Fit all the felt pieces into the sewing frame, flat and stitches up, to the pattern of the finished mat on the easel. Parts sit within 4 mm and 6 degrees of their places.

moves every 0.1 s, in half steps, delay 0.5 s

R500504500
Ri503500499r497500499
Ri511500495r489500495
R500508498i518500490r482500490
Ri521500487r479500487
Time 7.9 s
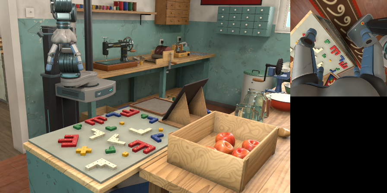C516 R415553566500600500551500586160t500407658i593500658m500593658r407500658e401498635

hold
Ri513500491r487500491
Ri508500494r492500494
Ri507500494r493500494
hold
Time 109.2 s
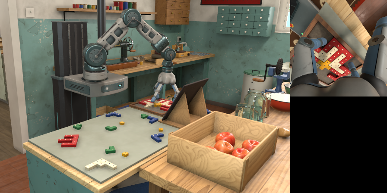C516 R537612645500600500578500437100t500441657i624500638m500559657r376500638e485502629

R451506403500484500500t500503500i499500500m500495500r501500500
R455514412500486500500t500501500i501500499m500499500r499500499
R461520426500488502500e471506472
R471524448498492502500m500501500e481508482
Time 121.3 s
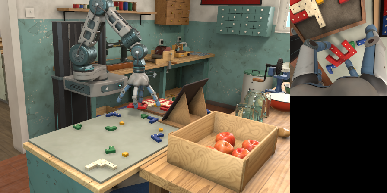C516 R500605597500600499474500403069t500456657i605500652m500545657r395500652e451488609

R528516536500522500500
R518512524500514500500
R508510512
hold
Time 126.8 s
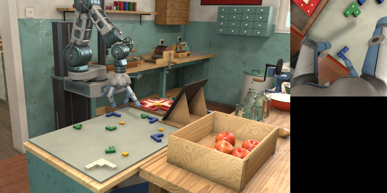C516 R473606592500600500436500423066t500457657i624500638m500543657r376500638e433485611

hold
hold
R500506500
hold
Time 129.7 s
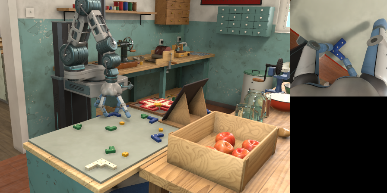C516 R465616588500600500436500423051t500464657i619500643m500534657r382500643e435489606

Ri497500502r500500499
Ri497500502
Rr501500500
R503502505500494500500i499500500
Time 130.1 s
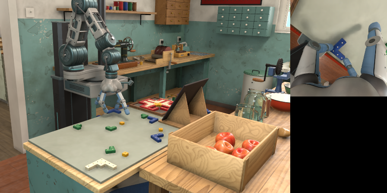C516 R464610588500600499436500423051t500465657i611500649m500534657r390500649e428487610

R510496510500486500500
R517492519500476500500
R523492527500468500500
R525494529500464500500
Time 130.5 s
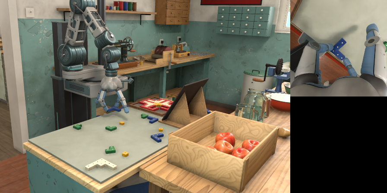C516 R464609588500600500436500423051t500465657i607500651m500534657r393500651e427487611

R525496529500464500500e502502513
R525498529502464500500
R525500531502464500500
R529504530500462498500
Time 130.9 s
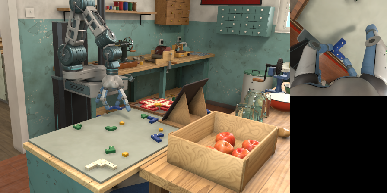C516 R466607590500600500443500418051t500465657i606500652m500534657r395500651e427486612

R527506529500462498500
R525504531500464500500
R525506531500464500500
R527506529500464500500
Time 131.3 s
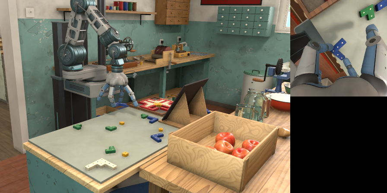C516 R471605596500600500467500406051t500465657i606500651m500534657r395500651e427486614

R525506529500464500500
R527506529500464500500
R527508529500464500500
R525510531500462500500
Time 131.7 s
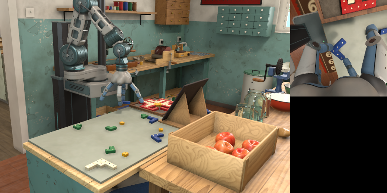C516 R477604602500600500493500400051t500465657i606500651m500534657r395500651e431486615

R525510531502462500500
R525510529502464500500
R527510529500464500500
R527514529500464498500
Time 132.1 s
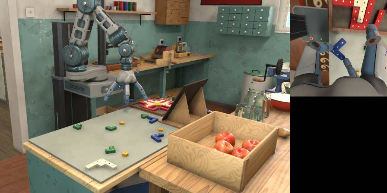C516 R482604608500600500520500402051t500465657i606500651m500534657r395500651e435486616

R525516531500464498500
R523518529500466500500
R522520524500468500500
R519522520500474500500
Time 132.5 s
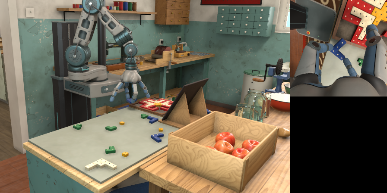C516 R488605615500600500546500411050t500465657i606500651m500534657r395500651e440487616

R512518514500482500500
R507512507500490500500
R504508503
hold
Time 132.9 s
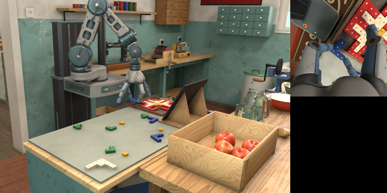C516 R493607621500600500567500426050t500465657i606500651m500534657r395500651e446488618

hold
hold
hold
hold
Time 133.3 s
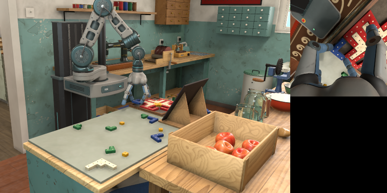C516 R496610624500600500577500436050t500465657i606500651m500534657r395500651e451489619

hold
R500508502
R500512502
R500516500
R500518500
R500516500
R500512500
hold
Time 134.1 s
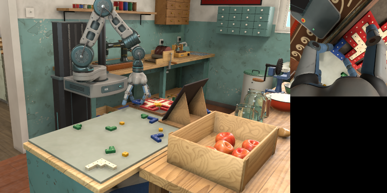C516 R496610624500600500577500436050t500465657i606500651m500534657r395500651e451489619

hold
hold
hold
hold
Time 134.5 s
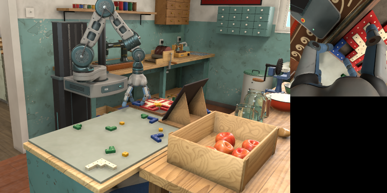C516 R496612624500600500577500436050t500465657i606500651m500534657r395500651e453490619

Rt500502499m500497499
Rt500499500m500499500
Rt500498500m500502500
Rt500496500m500504500
Rm500505500
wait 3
Rm500501500
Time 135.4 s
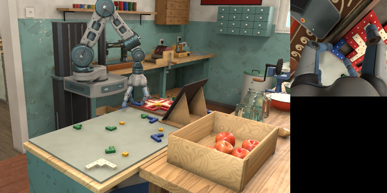C516 R496612624500600500577500436053t500463657i606500651m500535657r395500651e453490619

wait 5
R500496500
R504486501t500498500i505500497m500502500r495500497
R528486511500490500500i511500493r489500493
R557492521500480500500t500498500i514500490m500502500r485500490
R584496528500472500500i512500491r487500491
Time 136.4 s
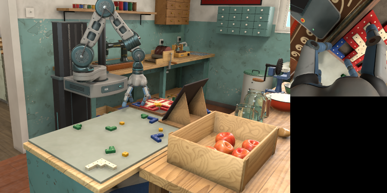C516 R496612624500600500577500436061t500460657i606500651m500540657r395500651e453490619

R598494532500468500500i509500493r491500493
R604492534500466500500r495500496
R606492532500466500500i503500497
R606492530500466500500
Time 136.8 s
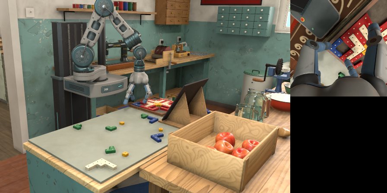C516 R500609626500600500580500440064t500458657i612500648m500541657r388500648e453489619

R605492528498464498500r499500499
R605494526498464498500e570534517
R605496526500464498500e574536518
R605498528500464500500e578538521
